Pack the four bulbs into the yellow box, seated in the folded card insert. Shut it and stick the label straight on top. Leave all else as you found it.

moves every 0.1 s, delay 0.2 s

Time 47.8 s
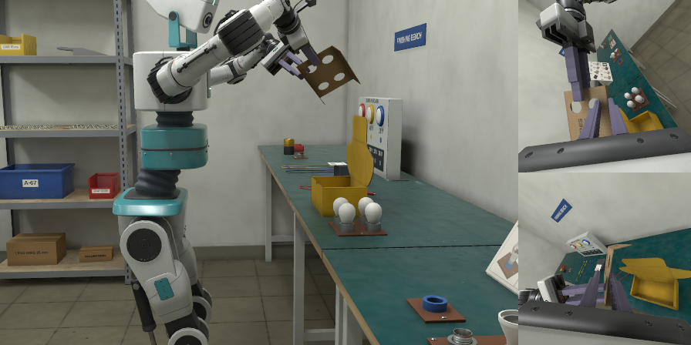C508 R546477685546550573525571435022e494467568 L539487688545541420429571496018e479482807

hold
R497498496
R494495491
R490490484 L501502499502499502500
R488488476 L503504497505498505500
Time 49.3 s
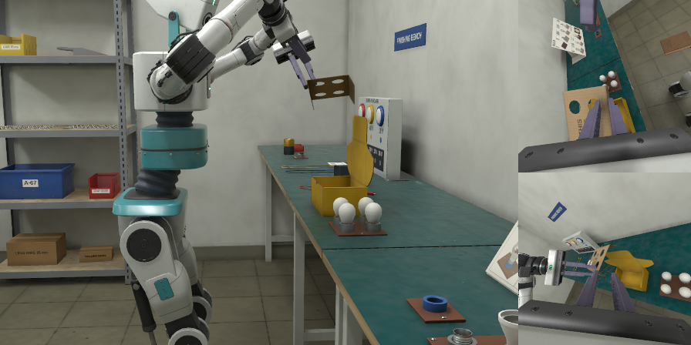C508 R536478647547553570525568431034e468483549 L543497682531581449407537502018e496465786

R522549496488504499500 L505510494512494513500
R522548496488504499505 L504510494512494513500
R522549496488504499500 L504510494512494513500
R522548495488504498504 L505513494511495512500
R521548495489504498500 L505523496508497509500
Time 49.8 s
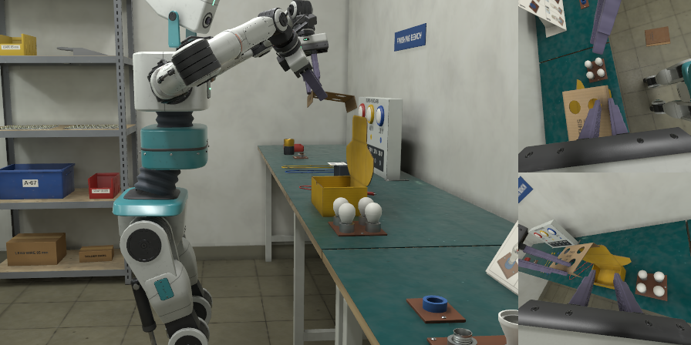C508 R548504644552566554521552417043e471484549 L546502679512595472401512498018e503458765

R521548496489504499504 L505535498505498505500
R522548496488504499500e521501510 L507545500
R522547495488504499505 L507550501
R521546495488504498500 L507553501
R521548495488504498504 L506553500e507522505
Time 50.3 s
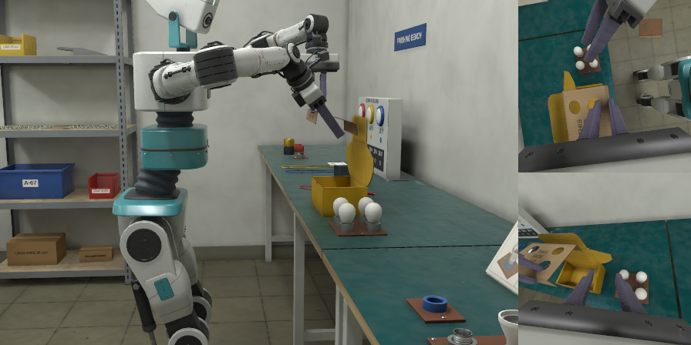C508 R560530641557575535516532406056e480486554 L549520677501599483400500494018e509463752

R522548495489503499500 L506552500e507521501
R522546495489503499500 L505549501
R520544495489504498500 L504539500
R518541496490504498500e523511521 L503526500
R514531497492502499500 L501512500500500500500
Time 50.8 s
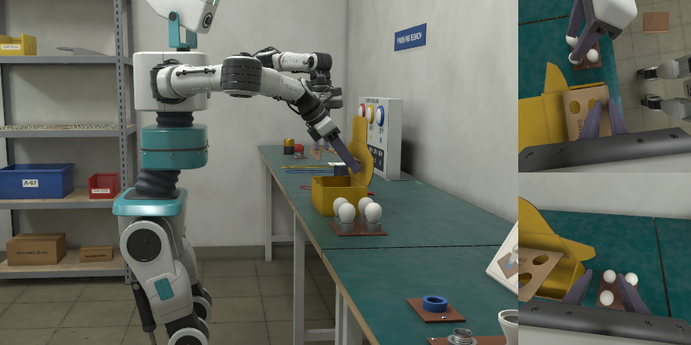C508 R571556638560579515510511401060e494491562 L552548678501599483400500494018e513476754

R509519498495501499503
R504509498
R501503499499501500500
R500500500
R500499501500500500503
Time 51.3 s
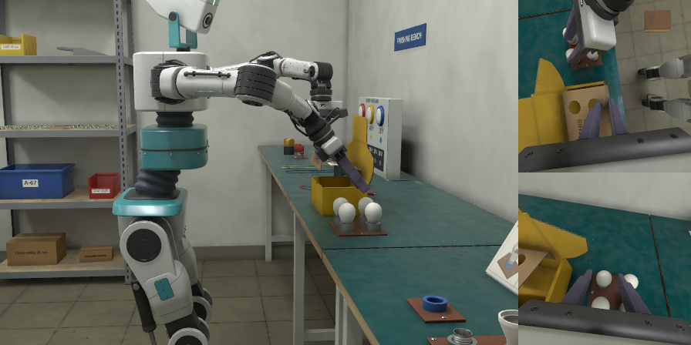C508 R577568637562579504507500400060e502496570 L552552678501599483400500494018e514479754

R500499500500500500503
R500499500500500500503
R500500500
hold
hold
hold
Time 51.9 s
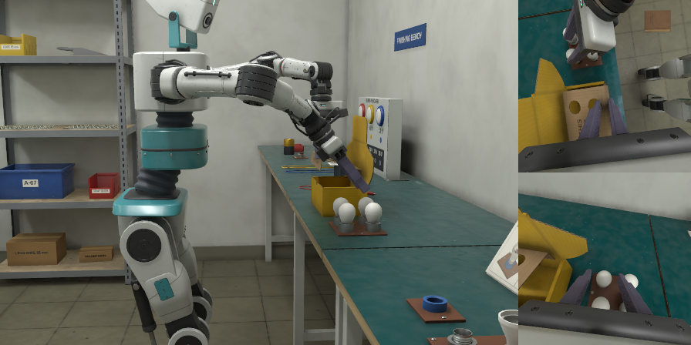C508 R577568637561579504506500400063e502496570 L552552678501599483400500494018e514479754

L501504500
L501509500
L501515499
L502520499
L503522499
L504521500499501500500
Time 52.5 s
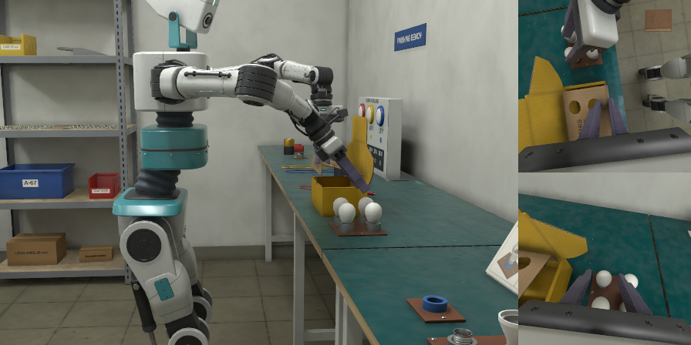C508 R577568637561579504506500400063e502496570 L553557678501599483400500494018e514481754

L503519500
L503517501
L502514500
L500517500
L499517501
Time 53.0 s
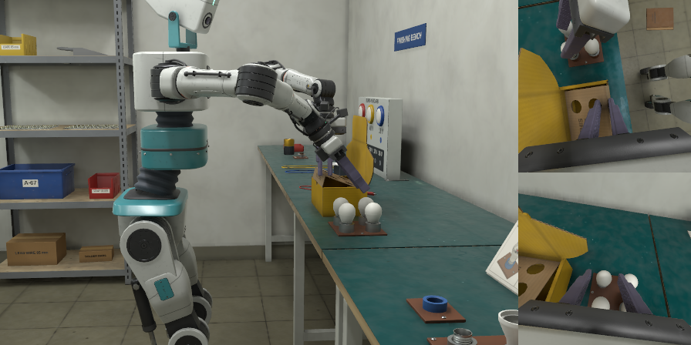C508 R577568637562579504506500400063e502496570 L555566678501598482400500494019e515487753

L499515501500500500516
hold
hold
hold
hold
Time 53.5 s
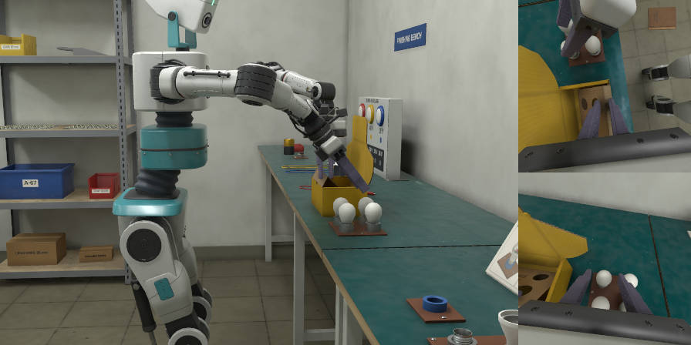C508 R577568637562579504506500400063e502496570 L555568678502598482400501494022e515488753

L499499500500500500500
L500498500
L500497500
L500494501
L500489502
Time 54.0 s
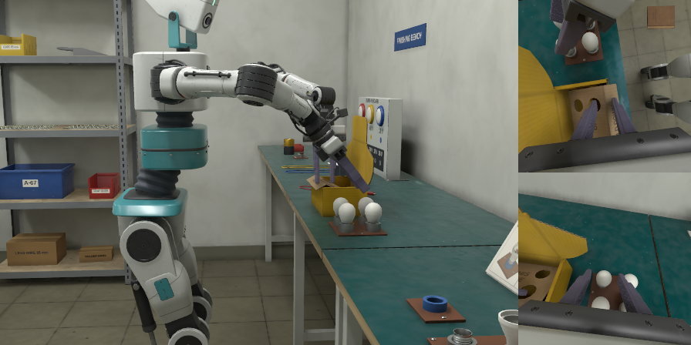C508 R577568637561579504506500400063e502496570 L554571678501598482400500494035e515490753

L500486502
L500488502
L500492502
L500496501
hold
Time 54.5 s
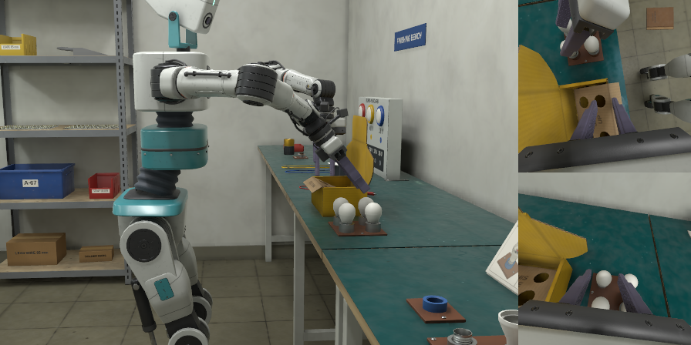C508 R577568637561579504506500400063e502496570 L554566679501598482400500494035e515487754

hold
L506497503500500500503
L512493507
L516492514
L517494520501500500500
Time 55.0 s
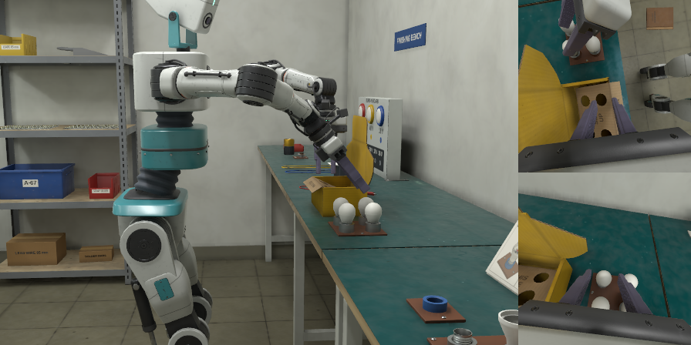C508 R577568637561579504506500400063e502496570 L556564680501598482400500494035e515487754

L513502519
L506512515
L501521508
R500501500 L499526503
R502509500 L498528500
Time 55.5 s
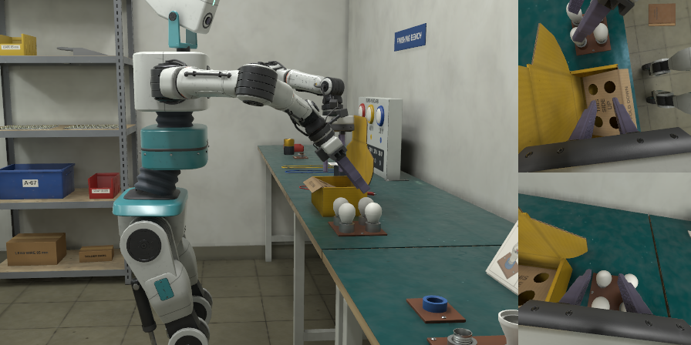C508 R577568637561579504506500400063e502496570 L562565688501599483400500494038e514488757

R505518500 L498528500e500509499
R507527500 L498525500e501509499
R509531500 L498530500
R508527500 L497537500
R507516500500500500478 L497542500
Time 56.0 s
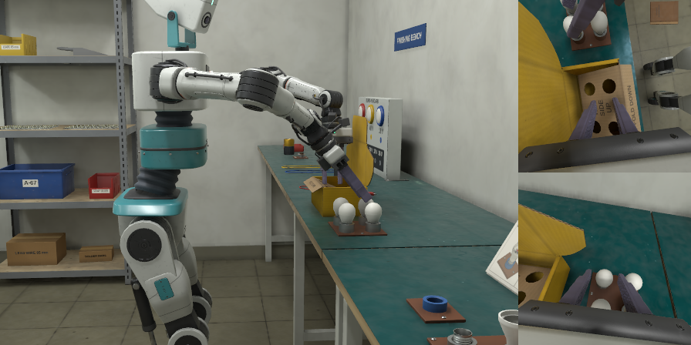C508 R579577637562579504506500400063e503499572 L562574689501598482400500494038e514492757

R503503500 L503503500500500501500
R502499500500500501500
hold
hold
hold
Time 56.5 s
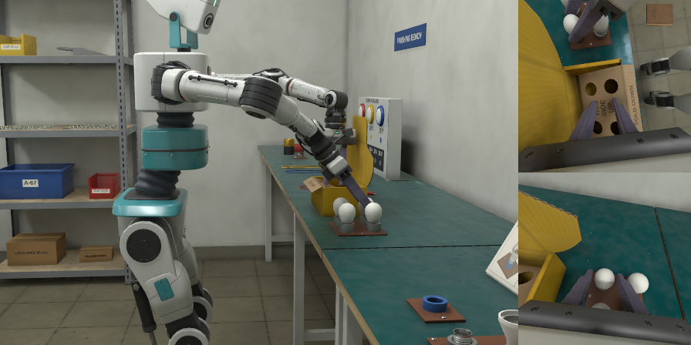C508 R581582637561579504506500400046e504503573 L563575688497598482400496494038e515493755

R500501500
L500502500
L500501500
R500501500500500500514 L500500500
L499497500
R500499500 L497492502500500499506
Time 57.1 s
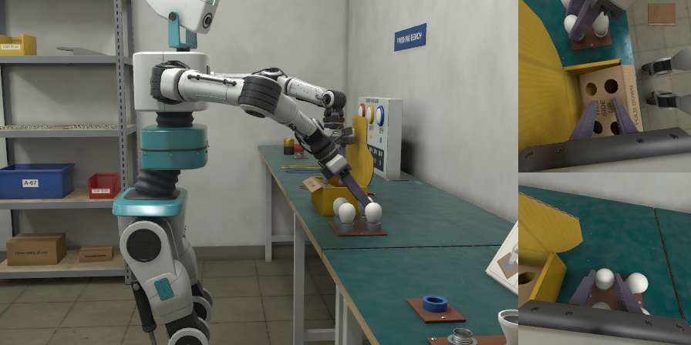C508 R580581637561579503506500400044e504502573 L562574688499598482400498494038e515493756

R498495500 L492486508
R497489500500500500486 L486482517500500499508
R493479500 L479485527
R488470499500500500477 L475491533501499499500
R483467501500499500500e492481489 L478500529
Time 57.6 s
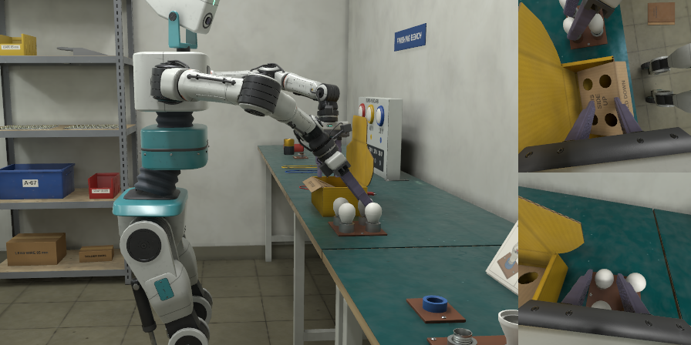C508 R579578637561579504506500400058e504501573 L558568694501598482400500494046e513489763

R482468504501497500493 L484507521
R485477511501492500500 L491510511
R490487518501488499493 L497509503
R493495523501485498500
R494498526501483498493
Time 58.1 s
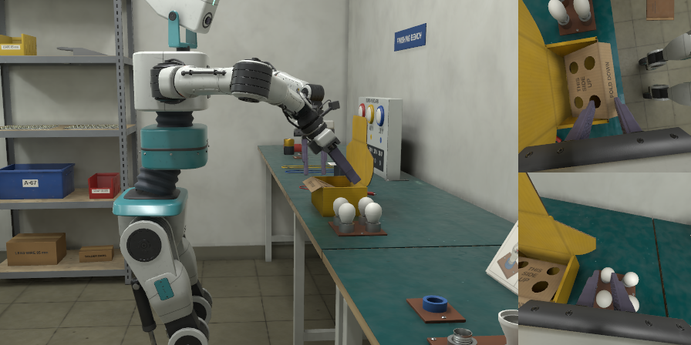C508 R571562641561578510515501401021e499494567 L549570705502598483400501493046e507487778

R494499527501482498500
R494499527501482498495
R494499527501482498500e502498501
R494499527501482498492e503497502
R494499526502482498500e503496503 L500501500e500500500
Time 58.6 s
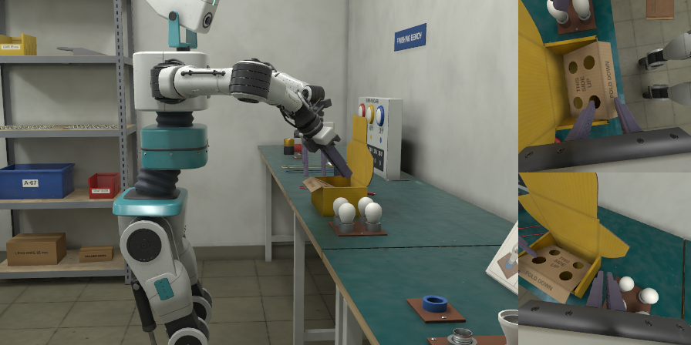C508 R568561655558576530545501411008e499494567 L549570705501599483400500493046e507487777

R494500527502483498500 Le500498499
R495502528501485498500
R497507529501487498500
R500514530501491499500
R502520528500496500500
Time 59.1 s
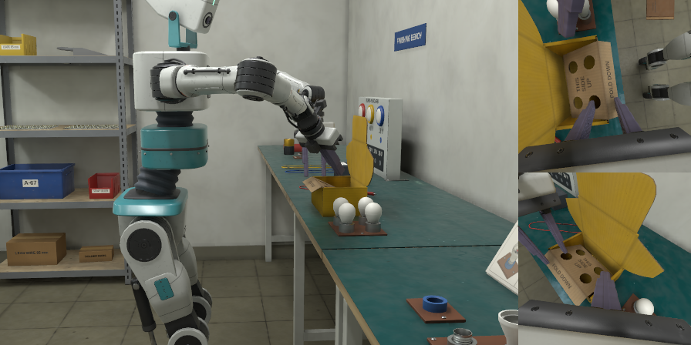C508 R565561668550573547569501427000e502493570 L549571705502599483400500493046e507486777

R503521520e513510518
R502520511
R501518504
R501516502
R501511501
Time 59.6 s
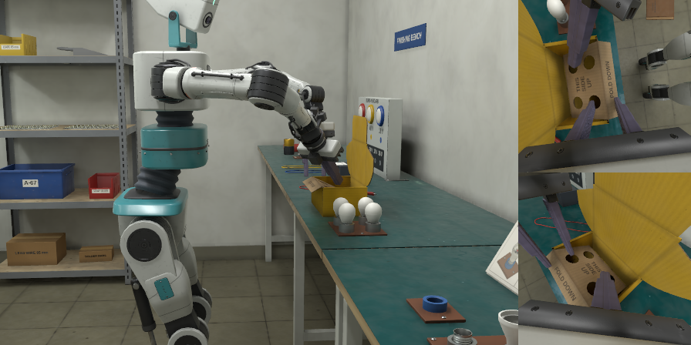C508 R566572680546573551575500433000e509498579 L549570705502599483400500493046e507486777

R500507501
R500504500
hold
R500502499500500500500
hold
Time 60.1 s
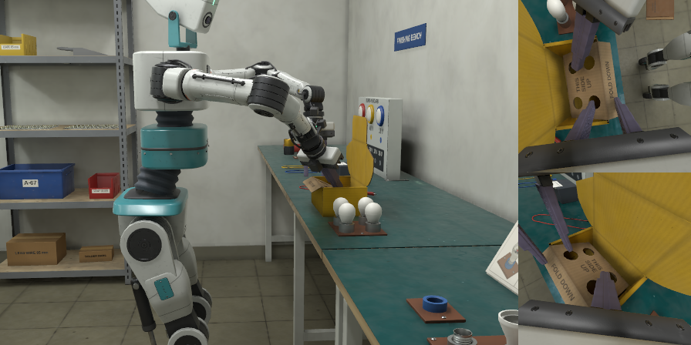C508 R566576681546572552575500433000e509502580 L549570705502599483400500493046e507486777

hold
L500504499
L500509499500500500497
L500511499
L501509499
L500508498
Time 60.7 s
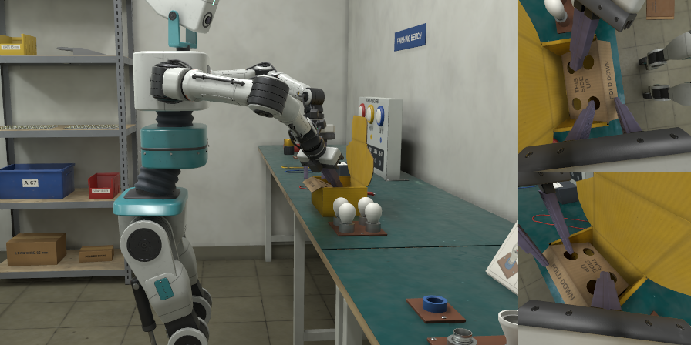C508 R566576681546572552575500433000e509502580 L549573705501599483400500493046e508487777

L500507498500500500485
L501506499
R500502499 L502506500500500500493
L503505500
L502505501500500500496
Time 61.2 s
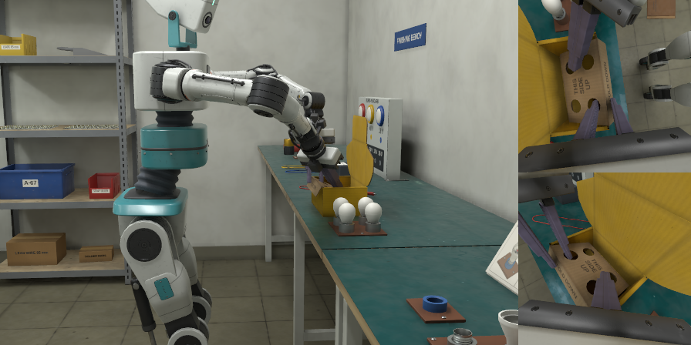C508 R566576681546572552575500433000e509502580 L550576704502599483400501493024e508489776

L502504501
L502503501500500500494
hold
hold
hold
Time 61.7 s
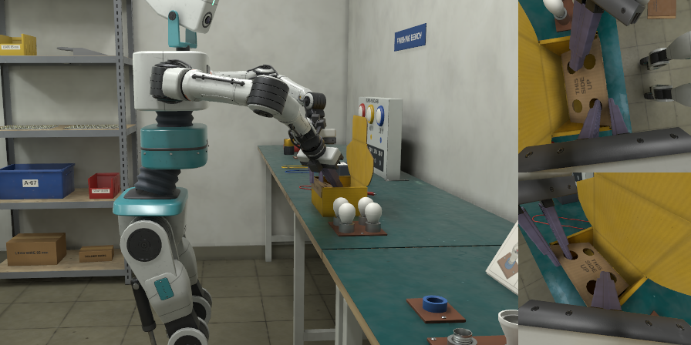C508 R566576681546572552575500433000e509502580 L551576704502598483400500493019e508490775

R500495499
R499487497499500500510
R498475491
R497469484500500500515e491476485
R498470476500502501500
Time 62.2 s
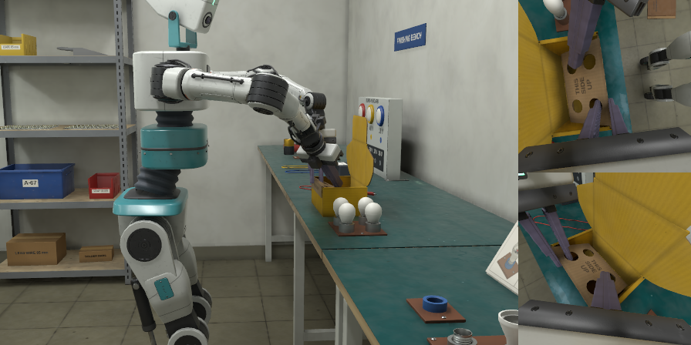C508 R565572680546572551574500433000e509501579 L551576704502598483400500493019e508490775

R499475470500504501507
R501485469500509501500
R504494471499514502506
R507500473499517503500
R508502473499518502506e496500496 L500502501
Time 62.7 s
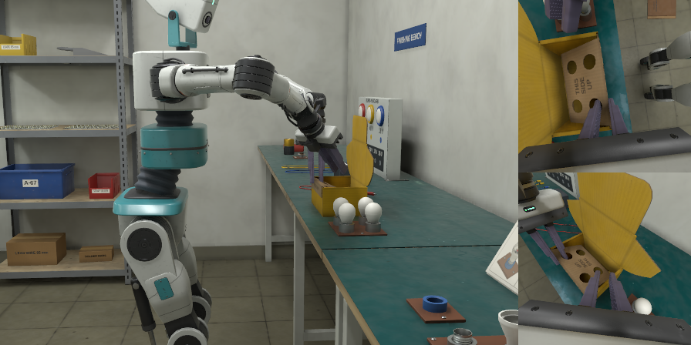C508 R565560665551573546567501426028e501492569 L551576704502598483400501493019e508490775

R507503473499518502500e497499497 L500500501
R507502474499519502506 L500496501
R507502473498519502500 L500489501
R506502474498518503511 L500482500
R505503474499518503500 L500480500
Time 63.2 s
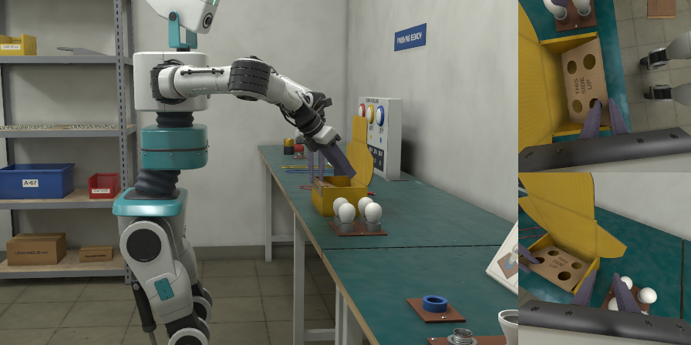C508 R568560652559575528542502409040e498493566 L551576704502598483400500493019e508490776

R506505475499517502511 L500480500
R511510480499514501500 L500484500
R514515486499510501500e509502509 L500490499
R513516493499506501500e508503509 L501495499
R511513498
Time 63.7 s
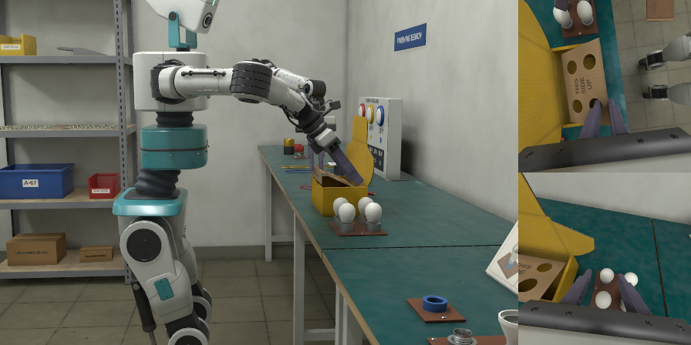C508 R573564638562579506509501400062e499494567 L551565704502599483400501493018e507485776

R506508500
hold
hold
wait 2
L503501501
L506503501500501500500
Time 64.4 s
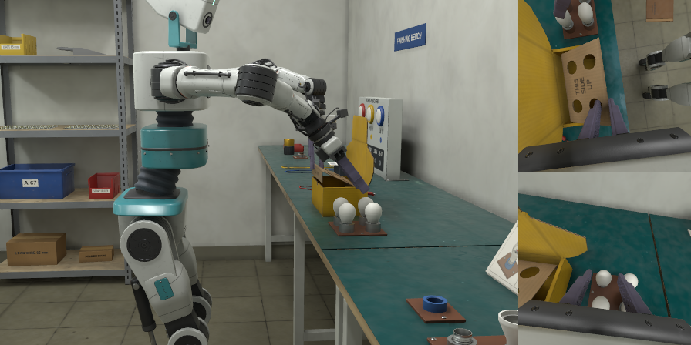C508 R577568637561579504506500400062e502496570 L551565704502598483400501493018e507484776

L507506501
L507508501
L504511501
L502512500
L501510500
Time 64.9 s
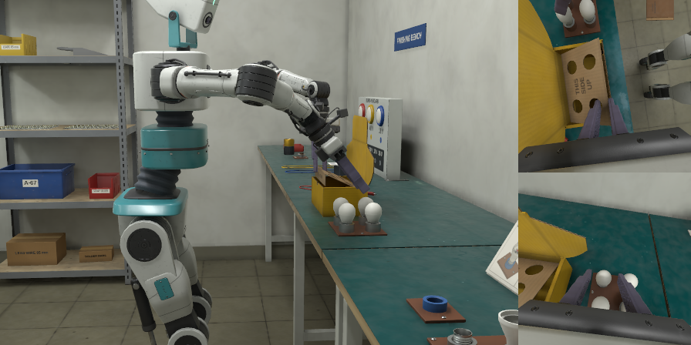C508 R577568637561579504506500400062e502496570 L554567704501599483400500494018e508486775

L500507500500500500521
hold
hold
L500500500
hold
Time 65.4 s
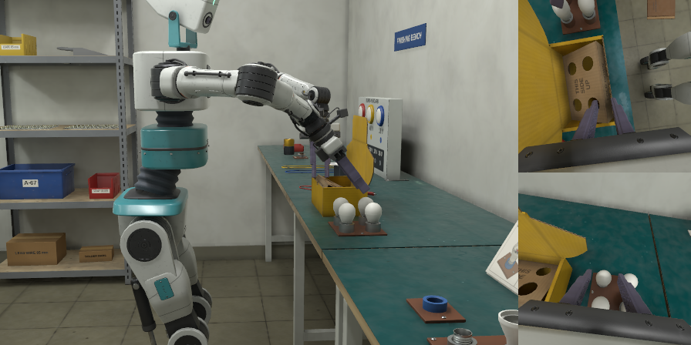C508 R577568637561579504506500400062e502496570 L554571704501599483400500494031e509488774

L500498500
L500494501
L500489502
L500486502
L500488502
L500492502
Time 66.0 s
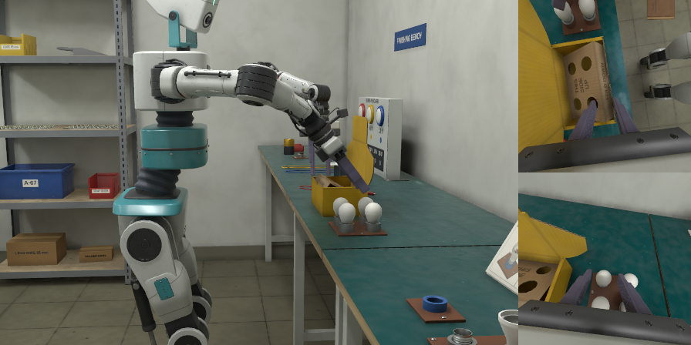C508 R577568637561579504506500400062e502496570 L554569705501599483400500494039e508487775

L500496501
hold
hold
hold
L504500493500500500485
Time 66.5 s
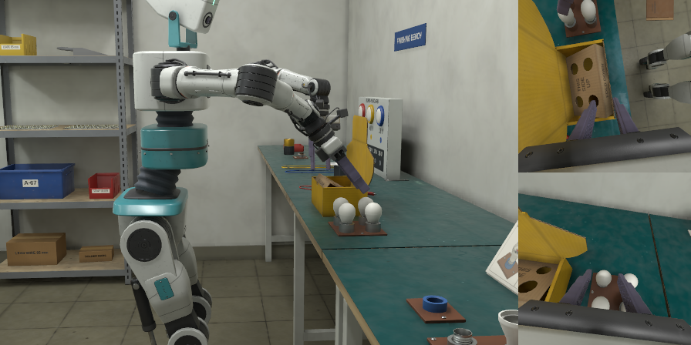C508 R577568637561579504506500400062e502496570 L554565705501599483400500494039e508485776

L508499485500500500475
L513499475
L516500469500500500477
L515505471
L511511478500499499507
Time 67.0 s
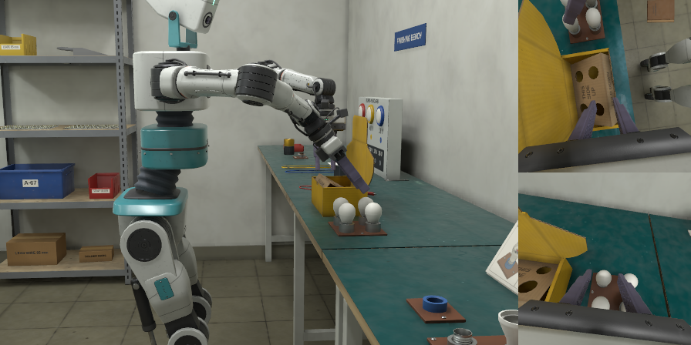C508 R577568637561579504506500400062e502496570 L558565697501599483400500494029e511486769

R500500500 L506517487
R501502500 L502521494499500499512
R502509500 L500523498
R504518500 L499524499
R507527500 L499524500500500500503
